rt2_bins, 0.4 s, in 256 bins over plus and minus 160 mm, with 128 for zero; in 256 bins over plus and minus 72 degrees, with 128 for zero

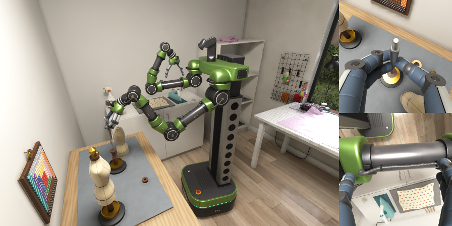R 252 -230 1283, 0 0 -100, 100 0 0, 126, tips 0 -75 146, 12 74 147, -12 74 147. L 765 278 1151, 56 42 -71, 59 -81 -1, 0, tips 0 7 144, 12 -9 146, -12 -10 146. Base. Camera 575 1137 1599, -17 -89 -43, -98 21 -5

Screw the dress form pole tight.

0 128 128 128 128 128 128 0 128 128 128 128 128 128 128 128 128 127 131 128 128 128 67 255 128 128 128 128 128 128 128 128 128 128 128 128
